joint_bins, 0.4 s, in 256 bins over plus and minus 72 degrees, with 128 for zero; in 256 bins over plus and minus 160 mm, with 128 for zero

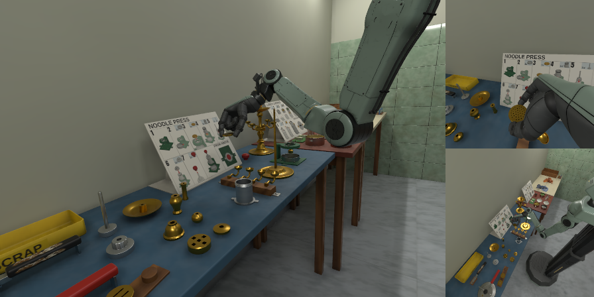R joints 20 15 106 45 -96 3, 601 19 210, -12 61 -78, 99 12 -5, 27, tips 19 24 149, 20 86 150, 8 54 76, -14 52 67. Torso joints 666. Base. Camera 10 646 357, 69 -69 -23, -72 -69 -8

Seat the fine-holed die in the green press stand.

143 137 117 130 128 124 25 128 128 128 128 128 128 128 128 128 128 128 128 128 128 128 128
